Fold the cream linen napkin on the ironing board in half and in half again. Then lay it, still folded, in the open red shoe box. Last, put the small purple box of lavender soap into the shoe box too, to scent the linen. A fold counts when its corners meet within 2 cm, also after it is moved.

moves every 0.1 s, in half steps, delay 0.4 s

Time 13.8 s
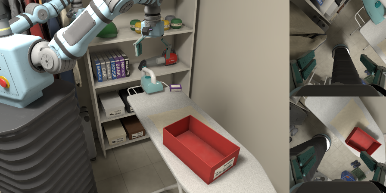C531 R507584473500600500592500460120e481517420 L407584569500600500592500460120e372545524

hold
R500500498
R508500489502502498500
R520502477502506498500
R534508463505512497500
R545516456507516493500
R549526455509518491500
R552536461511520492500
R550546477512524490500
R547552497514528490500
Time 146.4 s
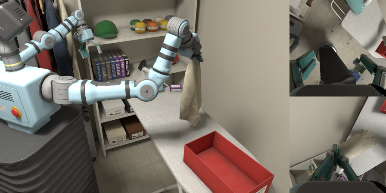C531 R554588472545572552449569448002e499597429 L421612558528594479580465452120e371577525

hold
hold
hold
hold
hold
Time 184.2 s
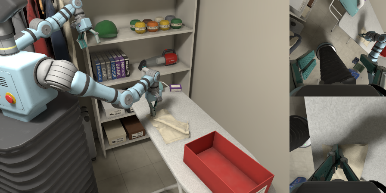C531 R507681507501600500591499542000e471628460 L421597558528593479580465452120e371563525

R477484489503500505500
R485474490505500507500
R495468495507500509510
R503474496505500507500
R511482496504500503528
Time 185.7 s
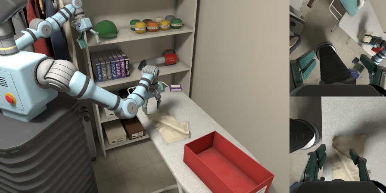C531 R506668499500600510591496542072e476631445 L421597558528593479580465452120e371563525

R504496499
hold
hold
R509502497498494498500
R517502494499484496496
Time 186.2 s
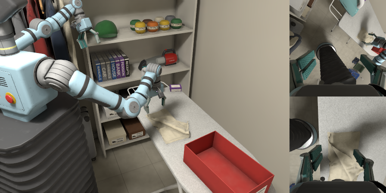C531 R510664498502599512591493542090e479629443 L421597558528594479580465452120e371563525

R528502490499476494500
R536504489498470490495
R538504489496466487500
R538504488494466487497
R538504488496466487500
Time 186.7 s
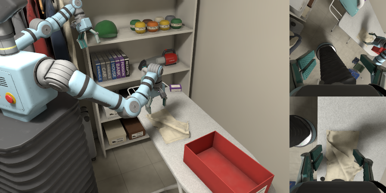C531 R512665497503599512587491549086e480628443 L421597558528594479580465452120e371563525

R540504488496464485497
R540504488496464485500
R540504488496466485500
R538504488496466485497
R538504489496464487494
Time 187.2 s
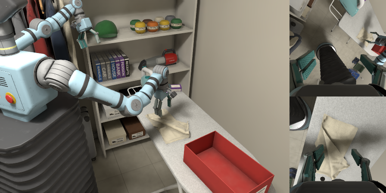C531 R522666494509599510569487571080e482626442 L421597558528594479580465452120e371563525

R538504489496466487500
R538502488496466485500
R536504487496466485500
R536504489494466485495
R536504489490468484500
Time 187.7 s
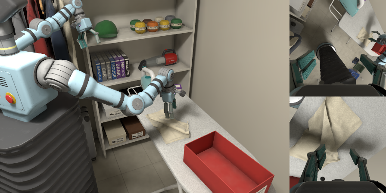C531 R533668491518598511536483592071e484624440 L421597558528594479580465452120e371563525

R536504489489468482497
R536504491489468482500
R534504491489470482500
R530502490489472482500
R526502492490478484500
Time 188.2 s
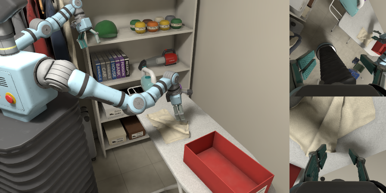C531 R543669488526596512504487599064e486622439 L421597558528594479580465452120e371563525

R519502495492484489500
R510502498495490491497
R504500499
hold
hold
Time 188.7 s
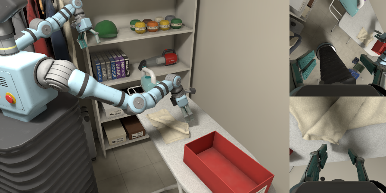C531 R551670485536593510479497598062e486622439 L421597558528594479580465452120e371563525

hold
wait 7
R498504500498506500496
R498508500494514501488
R498510502492522501500
R495514505490528501491
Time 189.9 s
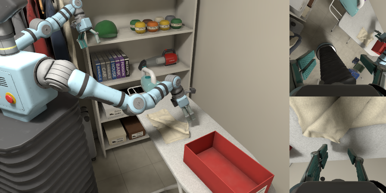C531 R553670485539591510475500597059e486622439 L421597558528594479580465452120e371563525

R495516503488530498500
R495516503488530496497
R496516501490522497500
R496518501494512497500
R498522502
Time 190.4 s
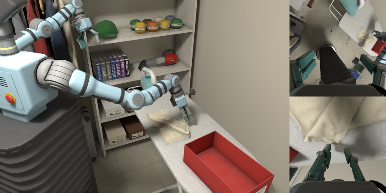C531 R552673485539592497493506600039e484621446 L421597558528594479580465452120e371563525

R498524500
R499516496498500500500
R499506494498500500493
R499502492496500501500
R499502492494500501486
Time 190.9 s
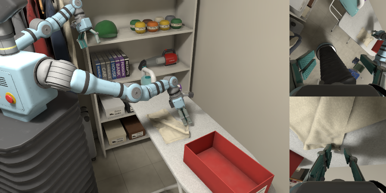C531 R551679486540591487506512599037e482618456 L421597558528594479580465452120e371563525

R499502494494500501500
R499502494492500501490
R499502492494500501490
R499502492496500499493
R499502490498500500494
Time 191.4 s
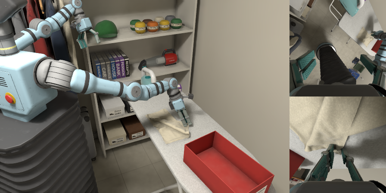C531 R551680484540590483506516599022e482617458 L421597558528594479580465452120e371563525

R499502492
R499502494502500500500
R501502496502500500495
hold
hold
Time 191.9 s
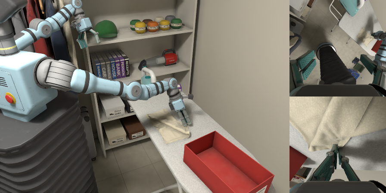C531 R551680482539590480506520598002e482616458 L421597558528593479580465452120e371563525

R500500498
R500498498500502500500
R499488496502506498500
R495476493504512499500
R491468491506516501500
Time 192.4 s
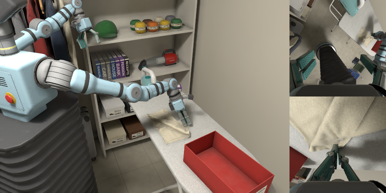C531 R551680482539590480506519598002e482618457 L421597558528593479580465452120e371563525

R492464489506518501500
R494470489504516499500
R495478493504514501500
R497488495
hold
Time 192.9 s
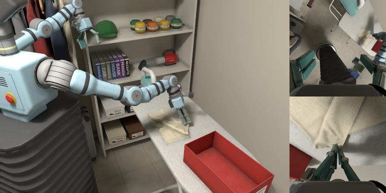C531 R550675480538590480515515598002e482620453 L421597558528594479580465452120e371563525

hold
hold
R500498500
hold
hold
R497494493504506501500
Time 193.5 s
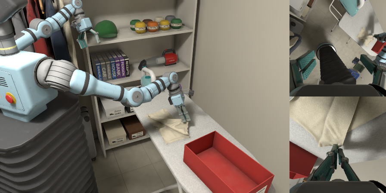C531 R549671479536591479522513597002e483620451 L421597558528594479580465452120e371563525

R494490489510512503500
R487484482515518506500
R483478475517524509500
R480478471519528509500
R478480470517530509500
R476484470515532508500
R476490470515534508500
